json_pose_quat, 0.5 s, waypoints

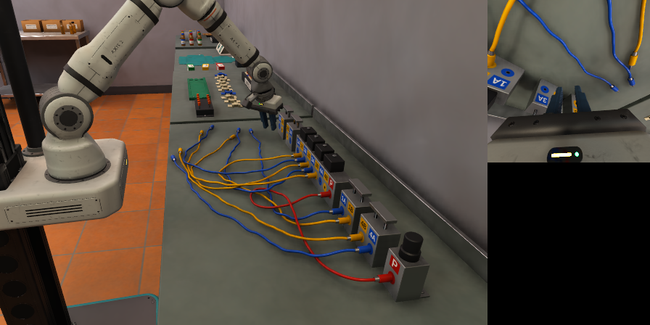R 664 213 940, 26 21 -94, -64 77 0, 24. Base. Camera 303 -938 1377, 20 88 -44, 98 -22 1
{"arm": {"position": [0.664, 0.213, 0.940], "rotation": [0.159, -0.336, 0.927, 0.057], "gripper": 0.024}, "base": [0.000, 0.000, 0.000]}

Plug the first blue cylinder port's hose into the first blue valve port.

{"arm": {"position": [0.646, 0.328, 0.937], "rotation": [0.136, -0.585, 0.793, 0.106]}}
